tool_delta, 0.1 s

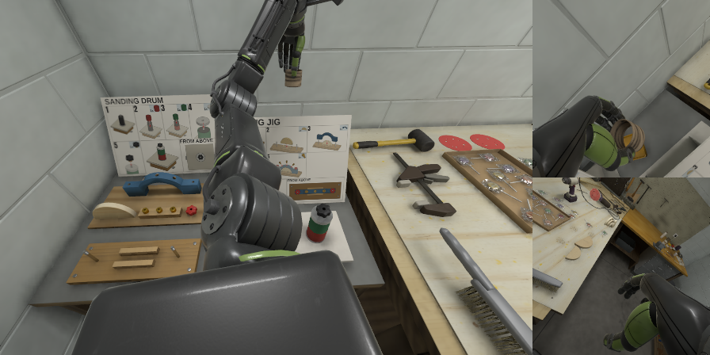R 369 120 -157, -1 100 -1, 100 1 -2, 70, tips 15 4 125, 24 90 125, 6 89 125, -10 40 66, -21 39 60. L 87 212 677, -1 99 -13, -12 -13 -98, 45, tips 15 -18 124, 21 -79 125, 4 -79 126, -12 -73 122, -28 -75 109. Base. Head 80 45. Camera 534, 0 71 71, 100 0 0

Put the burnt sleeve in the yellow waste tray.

R500500500500500500501t499500500i500500500m500500500r500500500l501500500 L454490501499499491485t501487498i500509499m500503499r500500500l500500500 B500500500
